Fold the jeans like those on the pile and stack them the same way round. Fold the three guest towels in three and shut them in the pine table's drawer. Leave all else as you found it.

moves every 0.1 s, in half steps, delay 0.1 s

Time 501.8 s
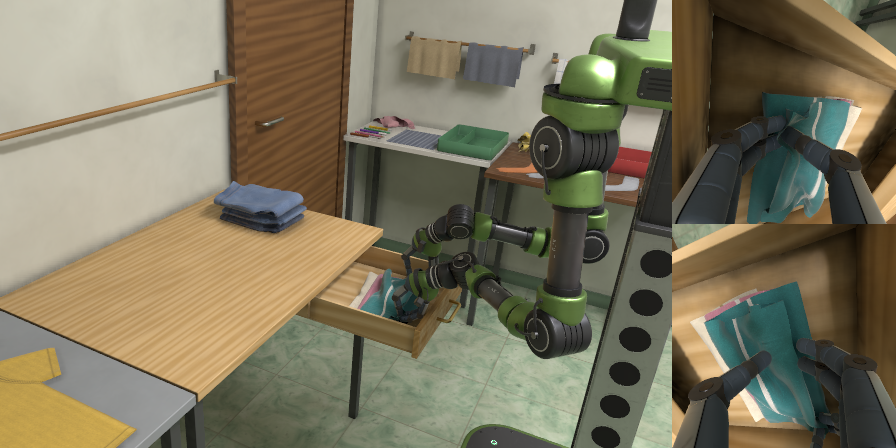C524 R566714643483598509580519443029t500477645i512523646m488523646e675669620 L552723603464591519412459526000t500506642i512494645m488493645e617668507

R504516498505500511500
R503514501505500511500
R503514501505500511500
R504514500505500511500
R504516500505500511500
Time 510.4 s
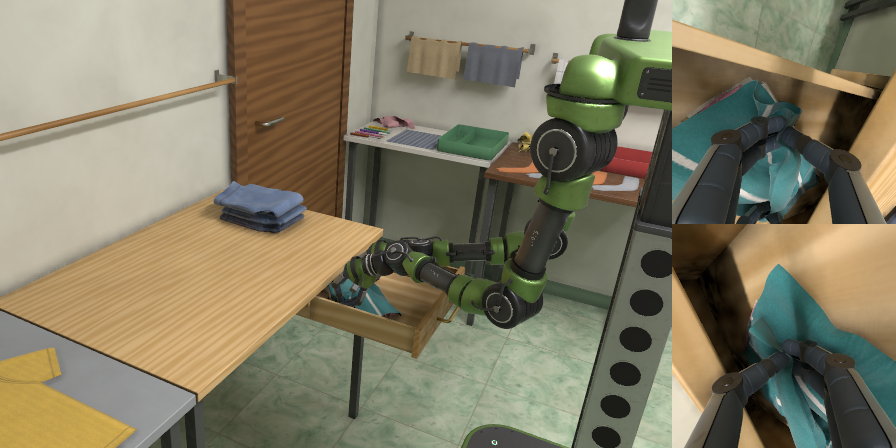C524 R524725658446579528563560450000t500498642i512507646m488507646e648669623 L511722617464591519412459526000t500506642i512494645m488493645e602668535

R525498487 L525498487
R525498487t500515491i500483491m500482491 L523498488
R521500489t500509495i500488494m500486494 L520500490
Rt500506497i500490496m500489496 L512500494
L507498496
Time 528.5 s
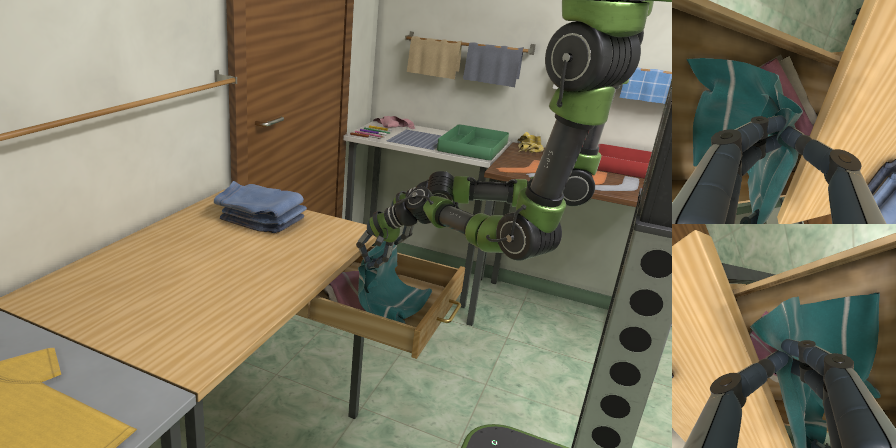C524 R547692660474596513577529443000t500496643i512506647m488506647e658628622 L528692621474596513409471528000t500506642i512494645m488493645e604627536

hold
hold
hold
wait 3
R496498500 L496500500
R489498501 L489500501
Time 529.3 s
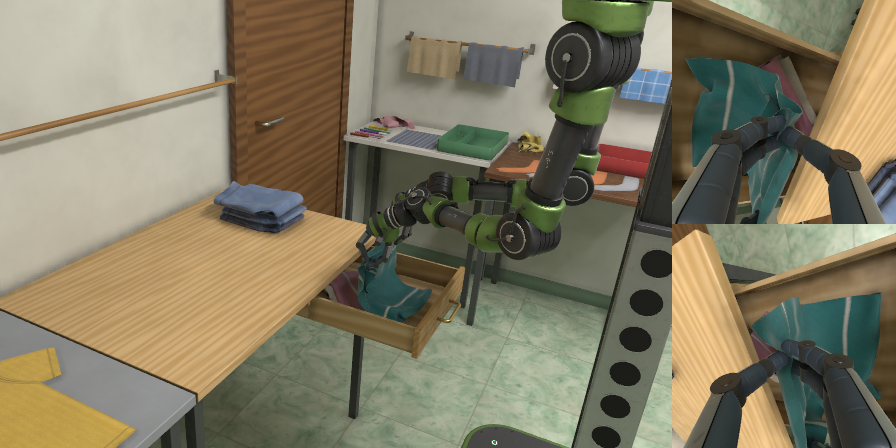C524 R547693661473596513576529443000t500496643i512506647m488506647e658628622 L528692621474596513409471528000t500506642i512494645m488493645e603627536

R480498501500502500500 L479498502502500499500
R472498503 L472498503
R467498506 L466496504
R465498507 L464496505
R464496505 L463496503
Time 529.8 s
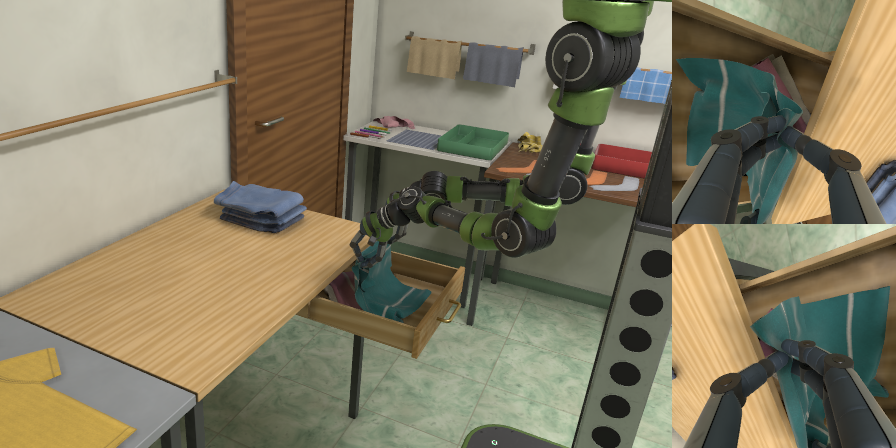C524 R542692662474596513576529442000t500496643i512506647m488506647e654628623 L523692621474596514408471528000t500506642i512494645m488493645e601627538

R464496505 L464496505
R464494505 L464494505
R464494505 L463494503
R464494505 L464496505
R465496507 L465496507
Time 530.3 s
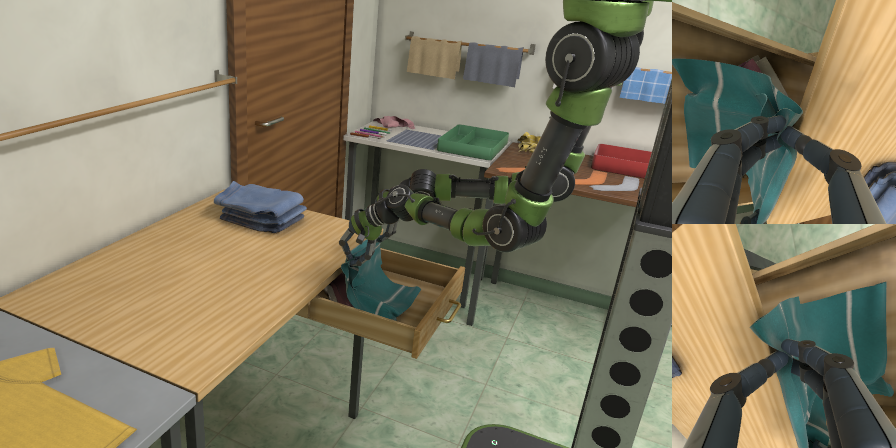C524 R535692663474596513576529442000t500496643i512506647m488506647e646627625 L515691623474596514408471528000t500506642i512494645m488493645e597626542

R471496506 L471496506
R479496506 L479496506
hold
L496498500
R500498500
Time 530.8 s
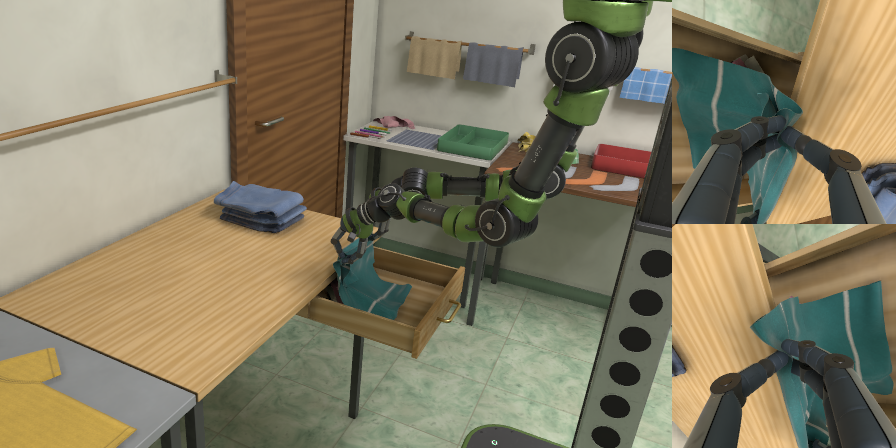C524 R530692664474596513576529442000t500496643i512506647m488506647e640626626 L510691624474596514408471528000t500506642i512494645m488493645e594624545

hold
hold
L500498500
hold
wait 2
R503502496 L503502496
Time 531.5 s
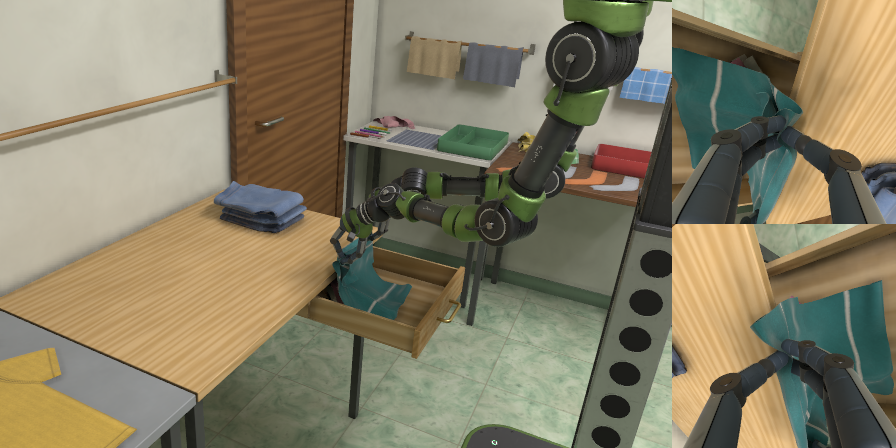C524 R529692664474596513576529442000t500496643i512506647m488506647e640626626 L510691624474596514408471528000t500506642i512494645m488493645e594624545

R503506496 L506506495
R505512493 L510512493
R507518492 L513516491501500502500
R512522489 L517522489
R517526489 L522526486
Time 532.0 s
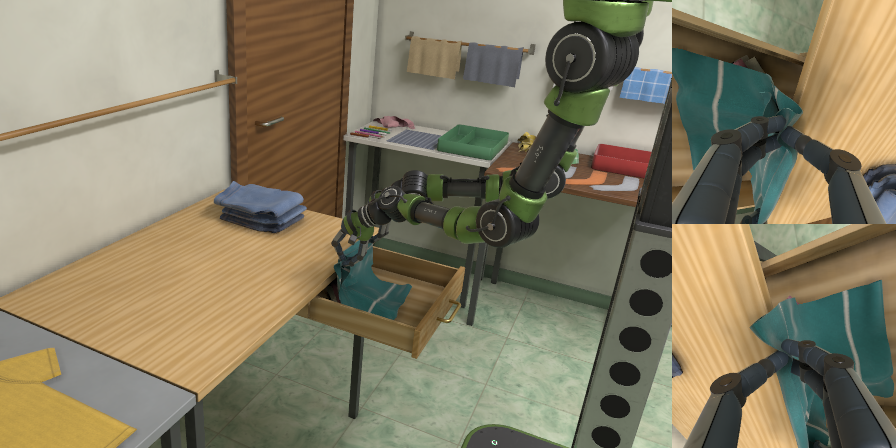C524 R530694663474596513576529442000t500496643i512506647m488506647e640626626 L511693623474595514409471528000t500506642i512494645m488493645e594624545

R522528486 L528530484
R527530486 L530530484
R528530485 L532530484
R530530484 L532530484501500502500
R530530484501500502500 L534530483
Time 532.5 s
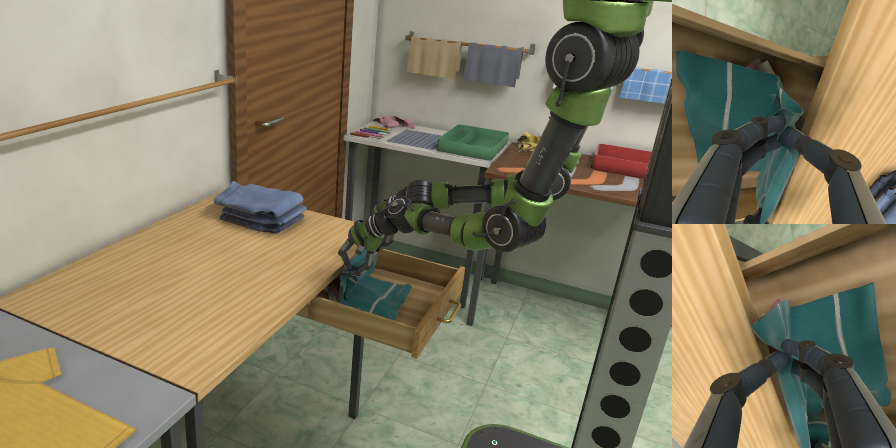C524 R534700661474596513576529442000t500496643i512506647m488506647e643627625 L516699620473595514409470528000t500506642i512494645m488493645e597625542

R532530484 L534528483
R532530484502500504500 L534528483502500504500
R532528484 L536528482
R534528483502500504500 L534528483502500504500
R534528483 L533530481502500504500
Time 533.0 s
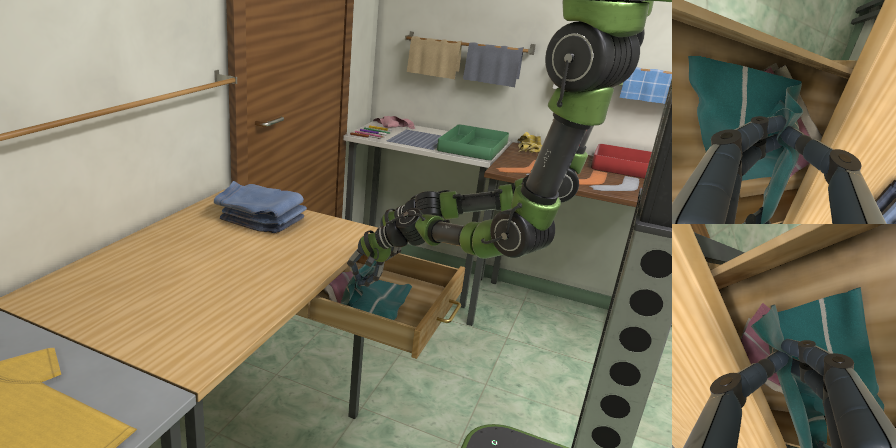C524 R540706658472595514575531442000t500496643i512506647m488506647e648627624 L523705617472595515409468527000t500506642i512494645m488493645e601627538

R534528483502500504500 L534530483
R536528482502500504500 L536528482502500504500
R534528483503500505500 L536528482502500504500
R534526483 L535528480503500505500
R536528482503500505500 L536526482503500505500
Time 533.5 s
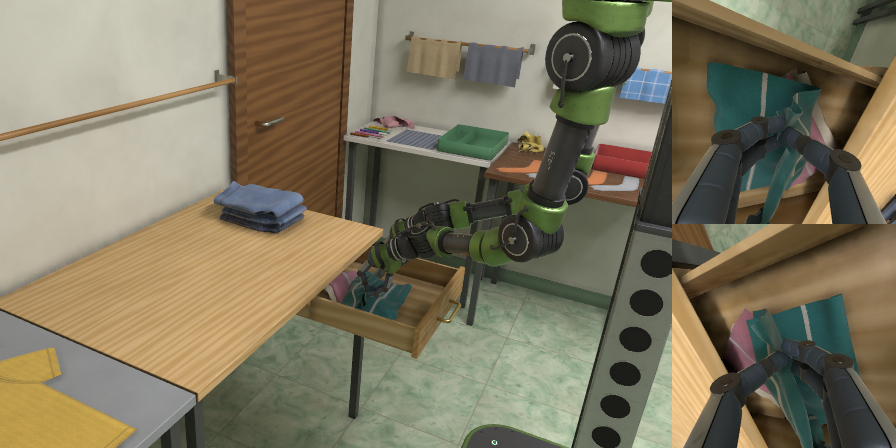C524 R547712655470594515575533442000t500496643i512506647m488506647e653628623 L529711614469594516410466527000t500506642i512494645m488493645e604628534

R535526480 L536528482503500505500
R537528481503500505500 L536526482
R536526482503500505500 L536526482503500505500
R534526483503500505500 L536526482
R532524484503500505500 L533526481503500505500
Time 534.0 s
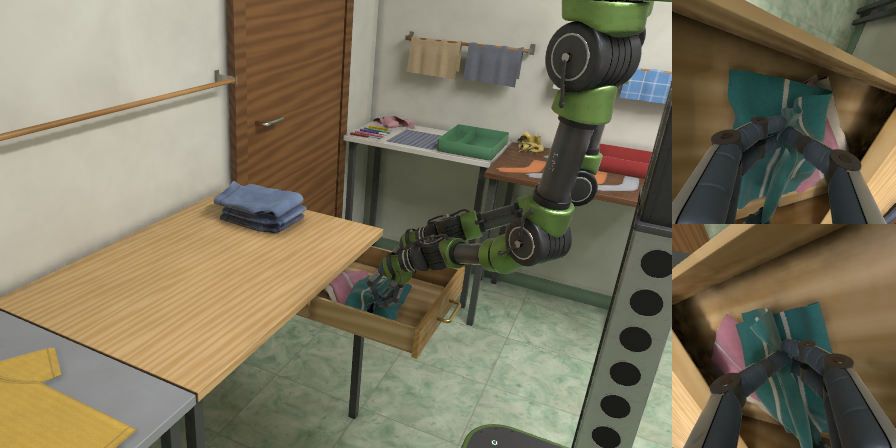C524 R554717651467593517573537443000t500496643i512506647m488506647e659628622 L536716610466593517411463526000t500506642i512494645m488493645e607628531

R528522485 L528522485
R525518487502500504500 L524518485502500504500
R520512490 L520512490502500504500
R514508493501500502500 L514510493
R509504495
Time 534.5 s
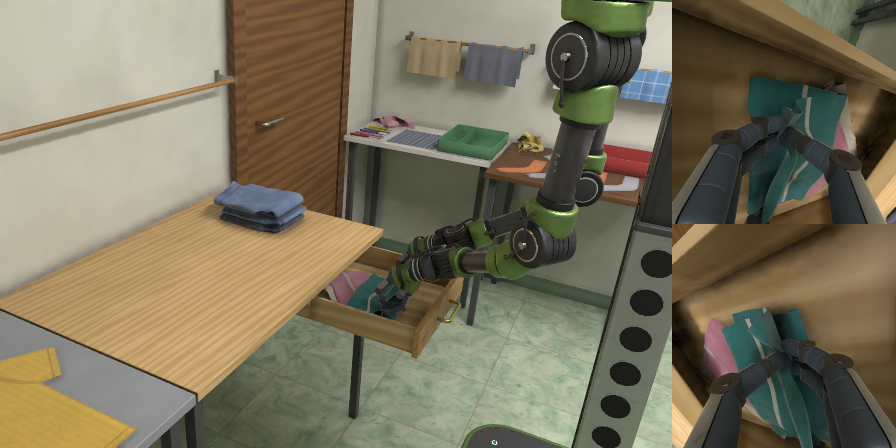C524 R558721649464592518572539443000t500496643i512506647m488506647e662629621 L541720608464591519412460526000t500506642i512494645m488493645e609628529

R504502495
hold
R502500499
hold
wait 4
R504500498501500502500 L503500496
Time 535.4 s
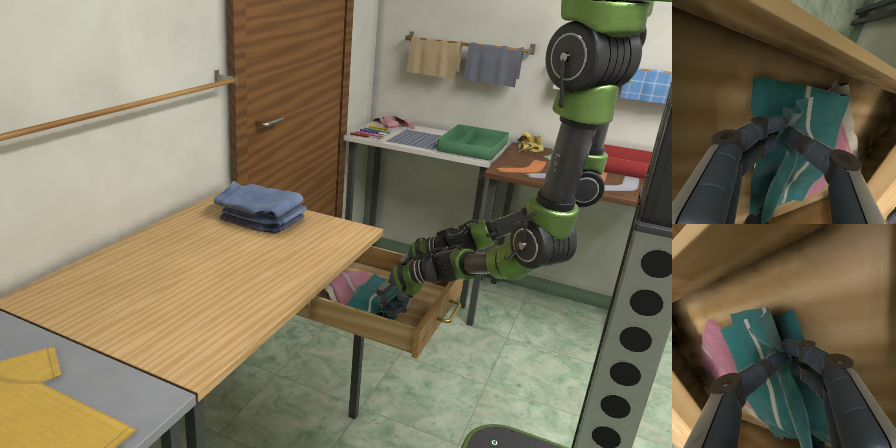C524 R559722648464592518572540444000t500496643i512506647m488506647e663629621 L542721607463591519412459526000t500506642i512494645m488493645e609628529

R505504497502500504500 L508502494
R510508497503500505500 L512504492501500502500
R512510496504500507500 L513504491
R512510496504500507500 L514504493502500504500
R511510495504500507500 L514506493
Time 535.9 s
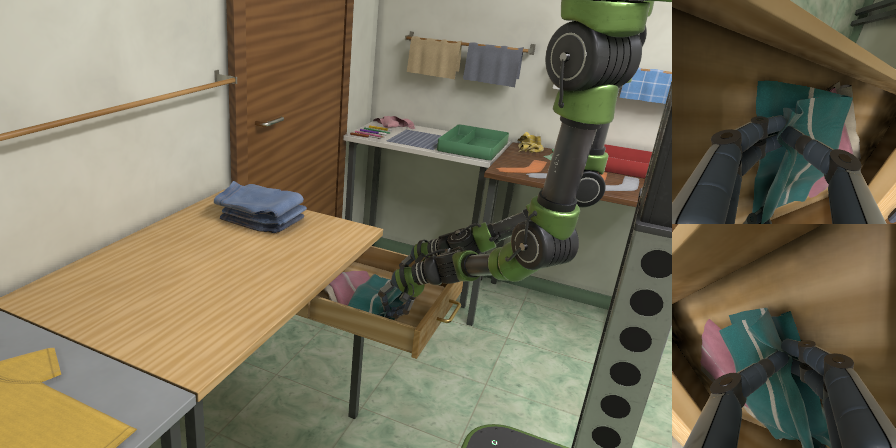C524 R560723648462590520571542444000t500496643i512506647m488506647e663629621 L543722606463591519413459526000t500506642i512494645m488493645e609628528

R511510495505500509500 L514506493
R508508494 L512504492499500498500t500480489
R508504494498500496500t500503499i500495497m500494497 L512500494495500491500t500487494i500511495m500512495
R507498492493500486500t500496501i500501499m500501499 L512496496491500482500t500499500i500500499m500501499
R507496492489500479500t500490503i500507500m500507500 L510496497489500479500t500508503i500494501m500495501
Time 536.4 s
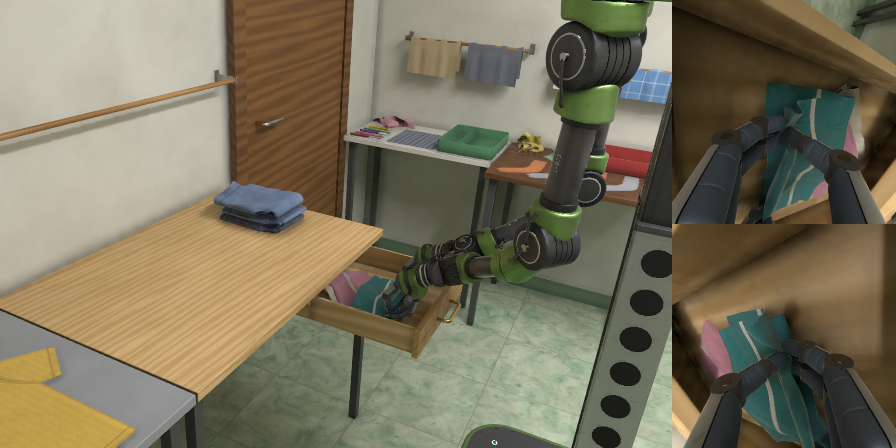C524 R562725647460589521570545445000t500496643i512506647m488507647e664629621 L546723605464592518412460526000t500506642i512494645m488492645e610628527

R507498492488500477500t500491503i500505500m500505500 L511498499488500477500t500511503i500491501m500493501
R507500492487498475500t500489502i500509500m500508500 L511498499488500477500t500513503i500490502m500491501
R508500494487498475500t500495500i500505500m500504500 L511498499488502477500t500507501i500494501m500494501
R510500493488500477500t500494500i500506500m500506500 L512498496490500480500i500496500m500496500
R512500492489500479500t500498500i500503500m500503500 L512498496491500482500t500502500i500497500m500497500
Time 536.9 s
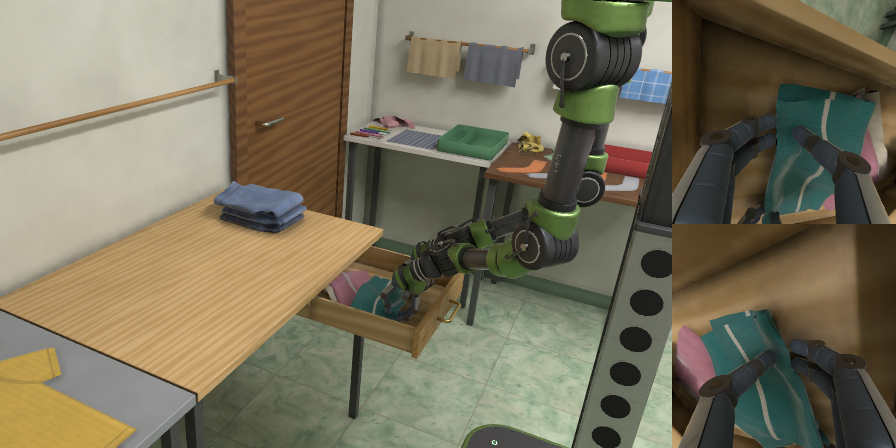C524 R564725646475596513576528442014t500484646i512515646m488515647e663629621 L548723605479597510407477529018t500518646i512483647m488484647e609628527

R512498492491500482500t500496500i500504500m500505500 L512498494492500484500i500498500
R513498491492500484500t500499500i500501500m500501500 L512498494492500484500t500501500m500499500
R513498491494500488500t500497500i500503500m500503500 L512498494494500488500t500501500i500499500m500499500
R513498491495500491500 L513496495495500489500
R513498491497498495500t500498500 L512496494495500491500
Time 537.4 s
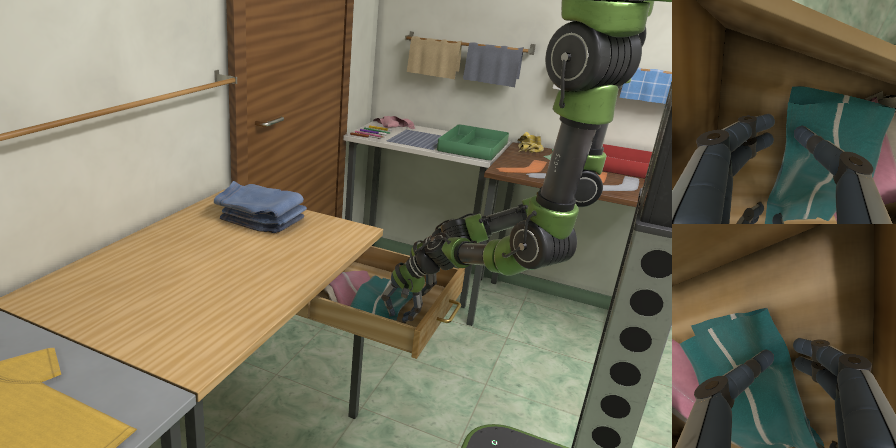C524 R566725644486599508579516440022t500480646i512519646m488519647e662629621 L550723604489599505405488530022t500520646i512481646m488481647e609628528

R516496492497500495500t500498500i500502500m500502500 L511494495
R514492493497500495500t500499500 L511492495499500494500
R510488493497500495500 L509490495
R508486494497500495500 L509488495498500496500
R509486495497500495500 L505486497498500496500
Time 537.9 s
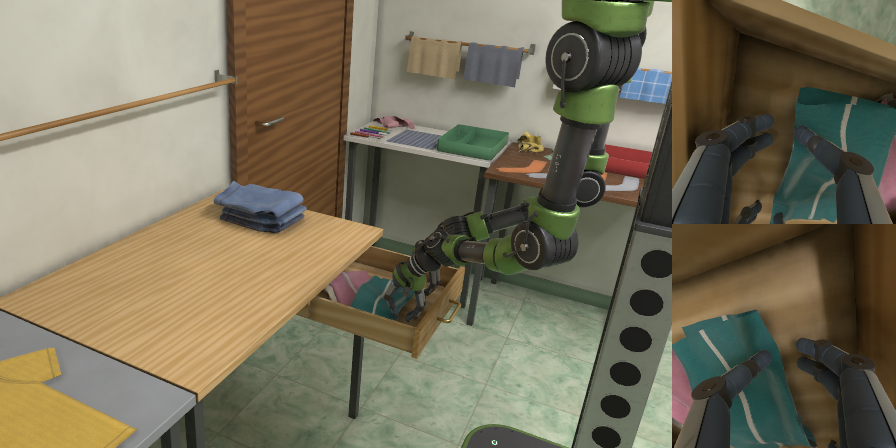C524 R568724643490599506579512440027t500478646i512521646m488521647e663629621 L552721603494600503405493530022t500520646i512481647m488481647e609628528

R507486496 L504486498
R507486496498500496500 L504486498
R505484497498500496500 L504484498
R504484495 L504484498
R505484497t500499500i500501500m500501500 L503484496t500501500m500499500
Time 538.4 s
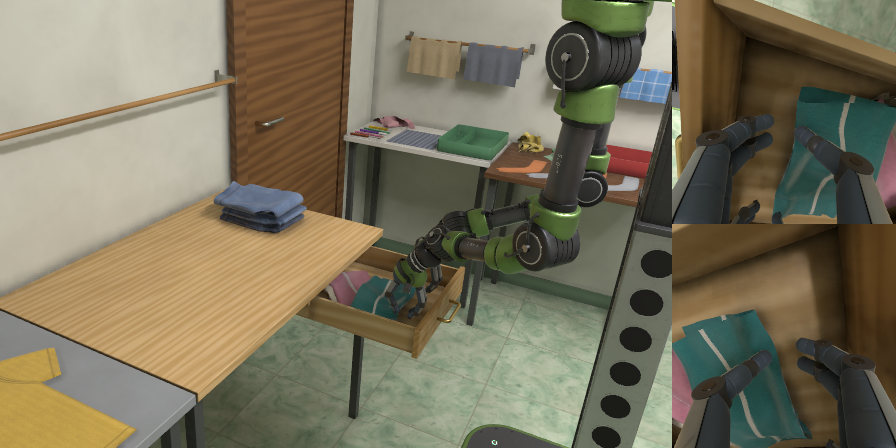C524 R570721642492600504580509440027t500478646i512521646m488521647e665628621 L553719603495600503405495530022t500520646i512481647m488481647e610628526

R505484497499500498500 L503484496
R504484498 L502484499
R502482499 L502484499
R502482499 L500484500
R502484499 L500484500
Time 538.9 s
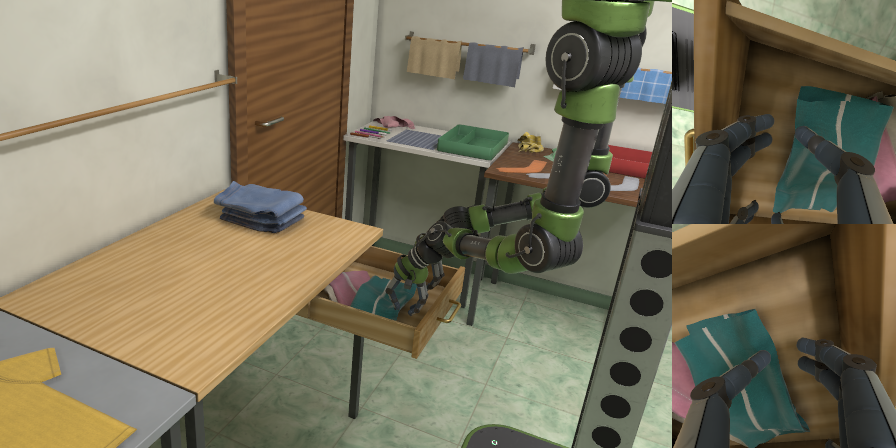C524 R570718642493600503580507440029t500477646i512522646m488522647e666628621 L553716602495600503405495530024t500521646i512481647m488480647e610628525

R502484499 L502484499
R501484497 L502482499
R503484496t500499500 L502482499i500499500
R504484498 L500484500
R504482498 L500484500501500502500
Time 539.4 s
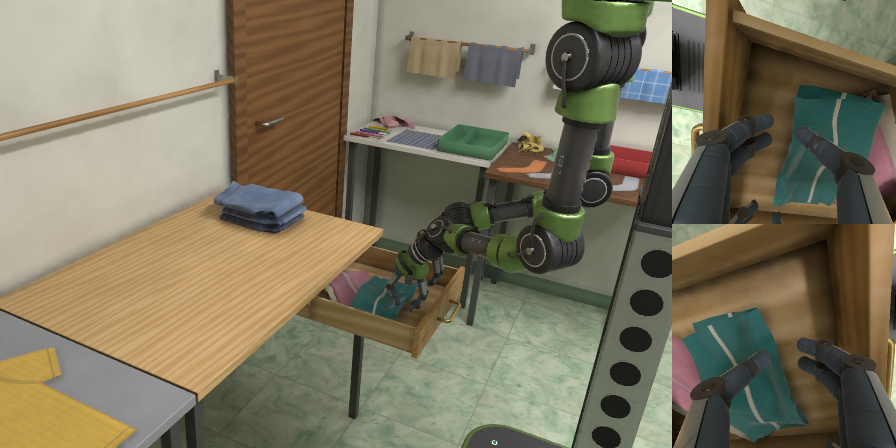C524 R570715641493600504580507440029t500476646i512522646m488522647e668628621 L553712602495600503405495530024t500521646i512480647m488480647e611629524

R502482499501500502500 L500484500
R502482499 L502484499
R502482499 L502484499501500502500
R502484499 L502484499
R502484499501500502500 L500484500501500502500
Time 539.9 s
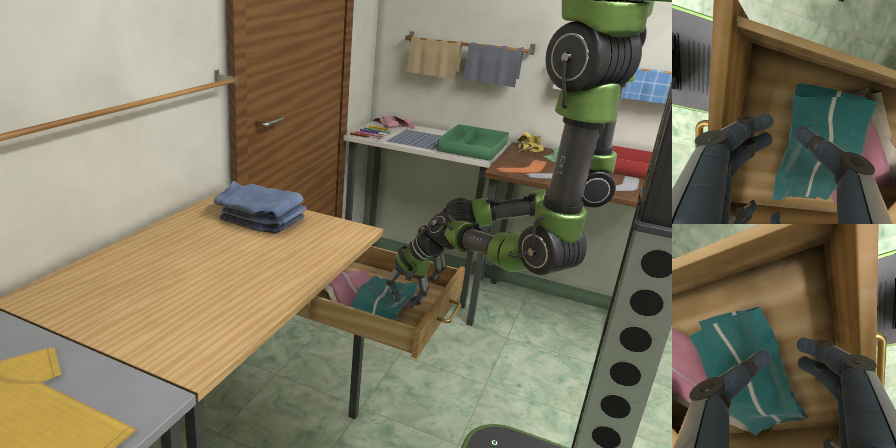C524 R571712641493600504580508440029t500476646i512522646m488522647e669628620 L553709602494600503405494530024t500521646i512480647m488480647e612629523

R502484499 L500484500
R502484499i500501500m500501500 L500484500501500502500t500501500i500499500m500499500
R501484497501500502500 L502484499
R501484497 L502484499501500502500
R502484499501500502500 L502484499
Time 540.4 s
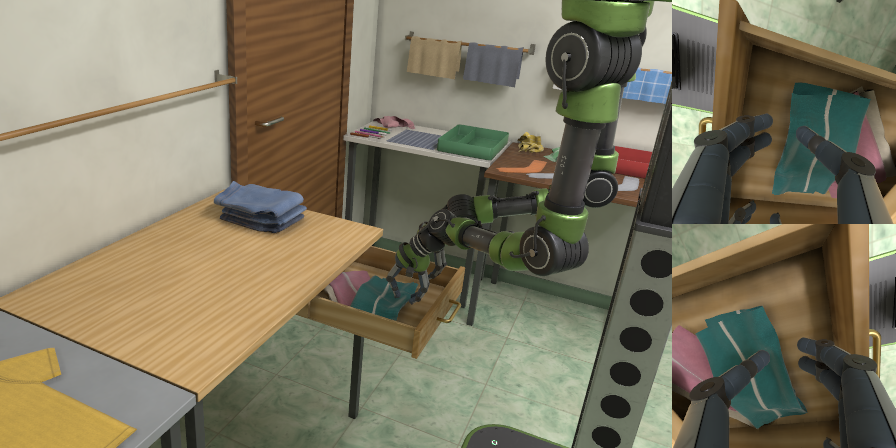C524 R571709641492600504579509440030t500476646i512523647m488523647e671628620 L553707602493600504405493530026t500522646i512479647m488479647e612629522

R502482499 L502486499502500504500
R502482499501500502500 L502486499
R502482499 L502486499
R502484499501500502500 L500484500
R502486499 L499486498501500502500
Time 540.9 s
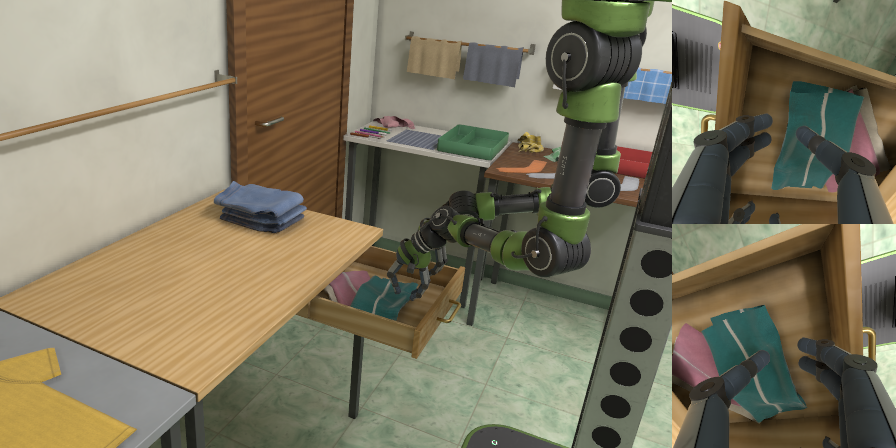C524 R571706641491599505579510440030t500476646i512523647m488523647e672628620 L553704603492600504405491530026t500522646i512479647m488479647e613628521

R502490499501500502500
hold
hold
L502498499
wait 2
R508492494501500502500t500506500i500495500m500495500 L503490496t500506500i500494500m500494500
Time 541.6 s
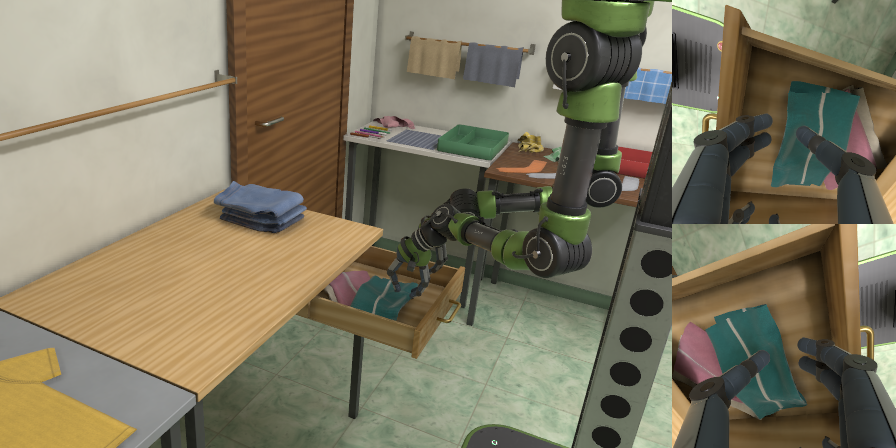C524 R571704641490599505579511440030t500476646i512523647m488523647e673628620 L553702602491600505405490530026t500522646i512479647m488479647e613628520

R513482486503502505500 L500480491501498502500t500515500i500485500m500485500
R527468475505502511500t500506500i500495500m500495500 L500466482502498504500t500516500i500484500m500484500
R539460462507504514500t500506500i500495500m500494500 L499452471503496505500
R554466448509504518500t500506500i500495500m500495500 L499444458504494507500
R564476436509504522500t500506500i500495500m500495500 L496440448504490507500
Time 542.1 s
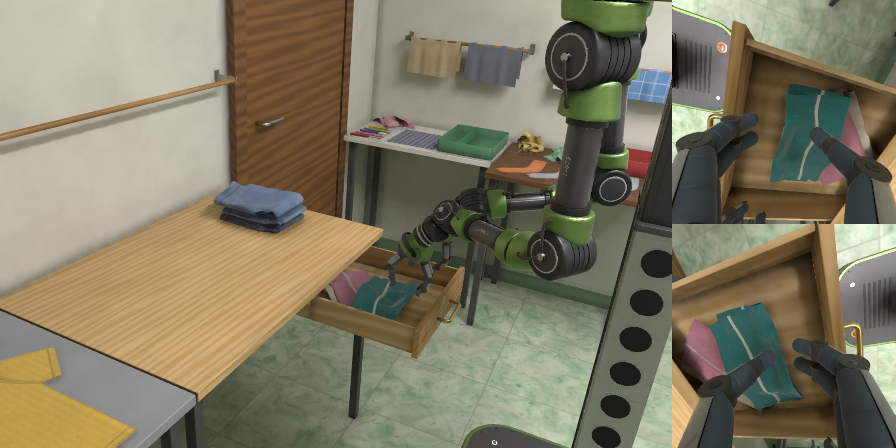C524 R575699637485598508578517439016t500484646i512517647m488517647e679627621 L552697600489599506405488528057t500538646i512464647m488464647e615628517

R570488430510504524500t500506500i500495500m500494500 L495444442505488509500
R571494428511504526500t500506500i500495500m500494500 L490448437506488508500
R570498426511502526500t500506500i500495500m500494500 L490452433505486506500
R569502424511502526500t500505500i500495500m500494500 L489454427505486506500
R565514426510502524500i500495500m500495500 L490458424505486506500
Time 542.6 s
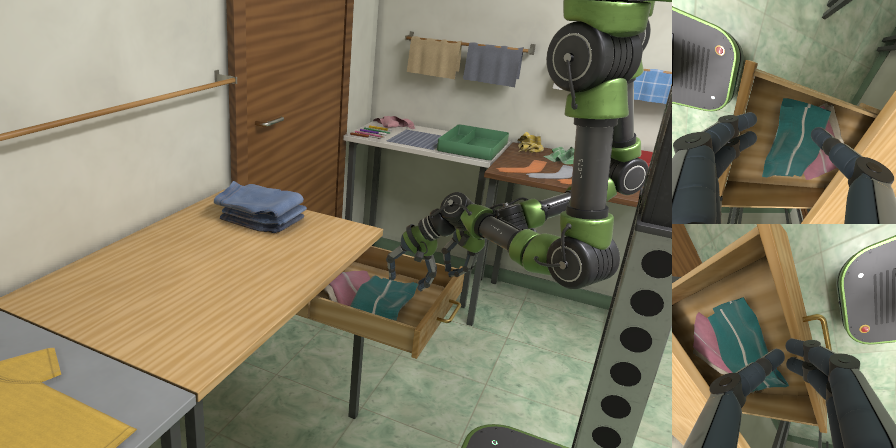C524 R588697623469594516572534440000t500493646i512510647m488509647e693623632 L551686588484598508404483520059t500539646i512462647m488463647e621627508

R563528430509504522500i500495500 L491460421506486508500
R554546434506504521500t500507497i500495498m500494498 L491464421506486508500
R547562442506504520500t500510495i500493497m500492496 L490468420506486508500
R534576453506502517500t500512494i500492496m500490495 L488472416508486507500
R522586464506502515500 L487476414508486507500
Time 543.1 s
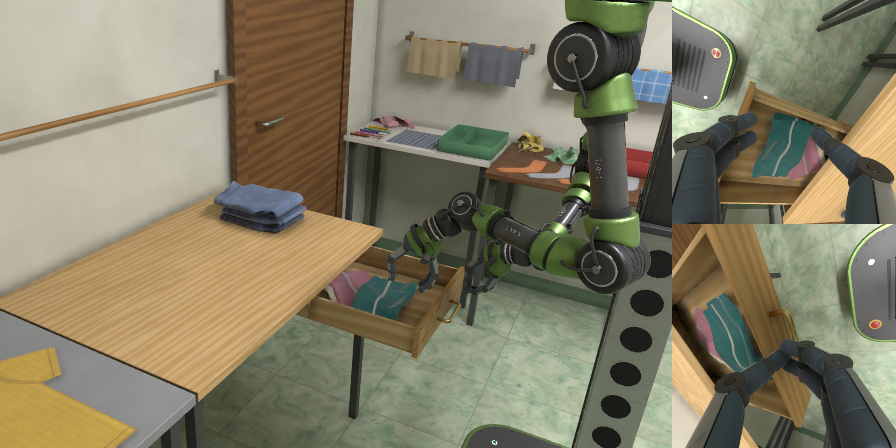C524 R599705611456587523564548440000t500497645i512505646m488504646e683623646 L548679572478597511403477510059t500539646i512462647m488463647e631623499

R510588477506502512500t500508496i500494497m500493497 L490482420508486507500
R500582487505500509500t500503499i500498499m500497499 L491488430505488506500
R493564495t500499500i500501500m500499500 L494494449
R489546501m500499500 L494498467
R493528504m500499499
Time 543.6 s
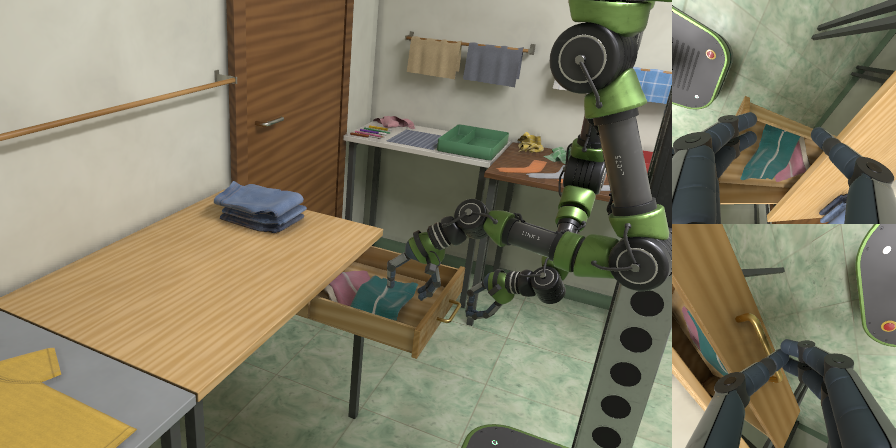C524 R600721607449582526560555442000t500496645i512506646m488504647e672627638 L546676558474596514404474501059t500539646i512462647m488463647e643619496

Rt500501499i500499500 L498500492
Rt500502499m500498499
R500500500i500498499
L502498499
hold
Ri500499500
hold
